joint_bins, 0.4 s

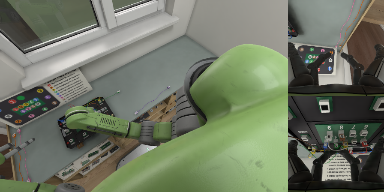R joints -45 -6 39 81 18 -114 -11, 480 79 61, 47 -1 -89, 2 100 0, 126, tips 18 -98 131, 18 104 128, -18 9 146, -18 -7 145. L joints 39 -14 47 95 60 -127 -68, 473 436 148, 49 8 -87, -17 99 0, 126, tips 18 98 131, 18 -104 128, -18 -21 146, -18 22 146. Torso joints 641. Base. Camera 84 -38 730, 39 -29 -87, -60 -80 0

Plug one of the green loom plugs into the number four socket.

128 128 127 127 127 130 127 255 128 128 128 128 128 128 128 126 128 128 122 133 128 128 128 128 128 128 128 255 128 128 128 128 128 128 128 128 128 128 128 128 128 128 128 128
